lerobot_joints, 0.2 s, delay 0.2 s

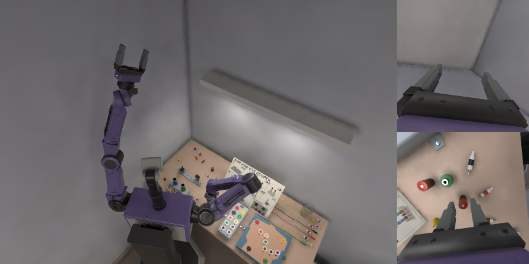R joints 133 49 14 137 -88 -50 41, 321 -252 50, 0 0 -100, -72 69 0, 36. L joints 164 5 78 25 67 2 -20, 340 89 1160, 36 -32 87, 69 -54 -48, 94. Torso joints 743. Base. Camera -432 -293 1577, 67 12 -73, 16 -99 -1
{"right_j1.pos": 132.8, "right_j2.pos": 49.2, "right_j3.pos": 13.7, "right_j4.pos": 137.1, "right_j5.pos": -87.8, "right_j6.pos": -50.4, "right_j7.pos": 41.0, "right_grip.pos": 38, "left_j1.pos": 164.3, "left_j2.pos": 4.8, "left_j3.pos": 78.2, "left_j4.pos": 25.1, "left_j5.pos": 66.9, "left_j6.pos": 2.2, "left_j7.pos": -20.2, "left_grip.pos": 100, "t1.pos": 743.3, "forward.pos": 0.0, "left.pos": 0.0, "turn_left.pos": 0.0}

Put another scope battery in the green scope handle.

{"right_j1.pos": 130.7, "right_j2.pos": 48.8, "right_j3.pos": 14.0, "right_j4.pos": 136.5, "right_j5.pos": -89.9, "right_j6.pos": -49.4, "right_j7.pos": 42.0, "right_grip.pos": 38, "left_j1.pos": 164.4, "left_j2.pos": 4.8, "left_j3.pos": 78.1, "left_j4.pos": 25.1, "left_j5.pos": 67.0, "left_j6.pos": 2.2, "left_j7.pos": -20.2, "left_grip.pos": 100, "t1.pos": 743.3, "forward.pos": 0.0, "left.pos": 0.0, "turn_left.pos": 0.0}
